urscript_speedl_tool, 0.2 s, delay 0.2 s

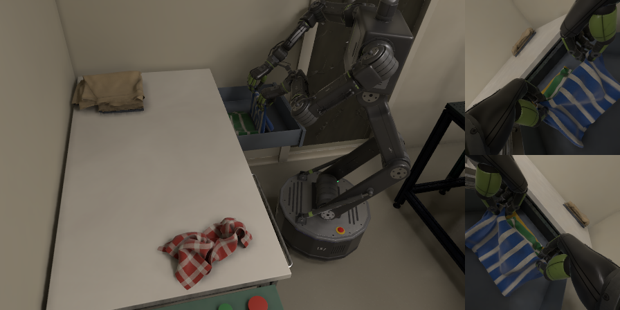R 181 982 1621, -18 98 -5, -82 -18 -54, 0, tips 18 45 122, 20 60 126, 4 57 125, -13 52 122, -28 54 109. L 218 981 1467, -18 98 -5, 98 18 -5, 0, tips 16 -43 122, 22 -58 125, 5 -58 124, -13 -54 122, -27 -56 109. Base. Camera 1759, 4 66 75, 100 -6 0

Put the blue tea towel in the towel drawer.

speedl(in_tool([-0.014, 0.042, 0.011, -0.03, 0.00, 0.00]), a=5) # right
rq_move(255) # right
set_thumb([0.000, 0.000, 0.000]) # right
set_index([0.000, 0.000, 0.000]) # right
set_middle([0.000, 0.000, 0.000]) # right
set_ring([0.000, 0.000, 0.000]) # right
set_little([0.000, 0.000, 0.000]) # right
speedl(in_tool([-0.017, -0.036, 0.009, 0.00, 0.00, 0.00]), a=5) # left
rq_move(255) # left
set_thumb([0.000, 0.000, 0.000]) # left
set_index([0.000, 0.000, 0.000]) # left
set_middle([0.000, 0.000, 0.000]) # left
set_ring([0.000, 0.000, 0.000]) # left
set_little([0.000, 0.000, 0.000]) # left
set_base([0.000, 0.000, 0.00])
